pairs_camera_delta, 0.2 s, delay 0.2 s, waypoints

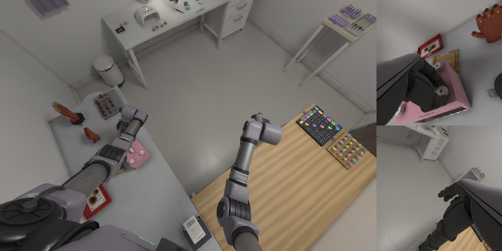R 337 7 788, 0 36 93, 38 -86 34, 96, tips 15 -12 123, 26 105 124, 5 106 125, -16 106 122, -40 102 103. L -390 70 959, 0 36 93, 59 -76 29, 16, tips 14 -28 124, 21 -59 127, 5 -58 125, -11 -40 63, -27 -38 57. Base. Camera 1052, 0 -36 -93

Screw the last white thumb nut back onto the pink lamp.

R: position x=+0 y=+0 z=+0 | L: position x=+0 y=-1 z=+0 rotation rx=-0.1 ry=+7.3 rz=+18.8 grip=-15 thumb thumb_x=+2 thumb_y=-15 thumb_z=-4 index index_x=-1 index_y=+12 index_z=-4 middle middle_x=+0 middle_y=+5 middle_z=-2 ring ring_x=+0 ring_y=+0 ring_z=-5 little little_x=+0 little_y=+0 little_z=-2 | base forward=+0 left=+0 turn_left=+0.0
